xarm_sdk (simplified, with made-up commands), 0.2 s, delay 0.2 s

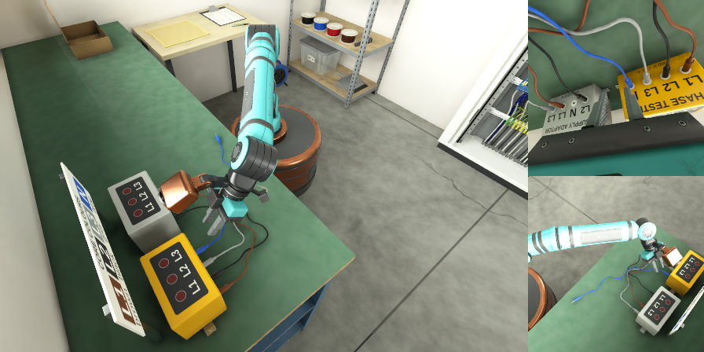R 472 866 94, 58 11 -81, -18 98 0, 28. Camera 433 1234 695, -18 -62 -77, -96 29 -1
arm.set_servo_cartesian([471.6, 866.4, 93.7, 179.7, 36.3, -170.0])
arm.set_gripper_position(219)

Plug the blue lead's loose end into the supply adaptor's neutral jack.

arm.set_servo_cartesian([441.0, 748.9, 93.0, 180.0, 36.0, -198.5])
